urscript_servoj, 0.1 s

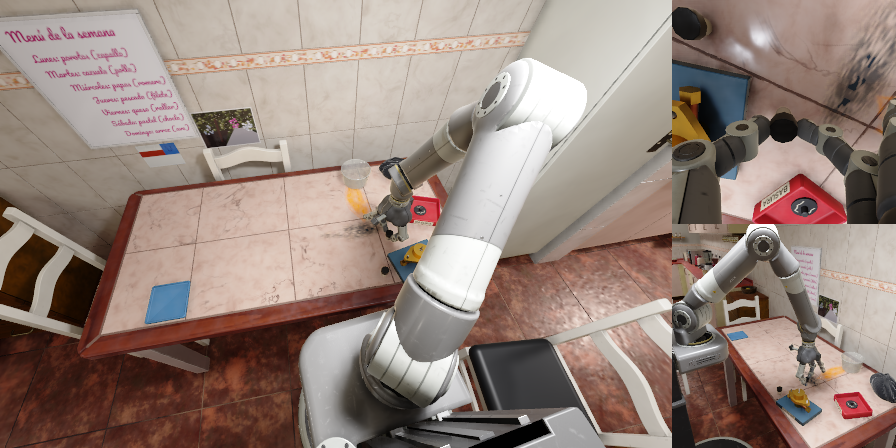R joints 47 42 26 118 -47 33 -17, 484 -198 82, 0 -1 -100, 96 28 0, 22, tips 0 -24 175, 30 105 172, 0 21 178, -30 109 170. Torso joints 828. Base. Camera 10 137 902, 56 -15 -82, -27 -96 0
servoj([0.8216, 0.7406, 0.4499, 2.0529, -0.8261, 0.5700, -0.2945])
rq_move(218)
set_thumb([0.000, -0.024, 0.175])
set_index([0.030, 0.105, 0.172])
set_middle([0.000, 0.021, 0.178])
set_ring([-0.030, 0.109, 0.170])
set_torso([0.828])
set_base([0.000, 0.000, 0.0000])

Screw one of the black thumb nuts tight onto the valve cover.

servoj([0.9374, 0.6585, 0.5531, 2.0691, -0.7914, 0.6753, -0.4571])
rq_move(243)
set_thumb([0.000, -0.012, 0.171])
set_index([0.030, 0.108, 0.170])
set_middle([0.000, 0.001, 0.170])
set_ring([-0.030, 0.105, 0.172])
set_torso([0.827])
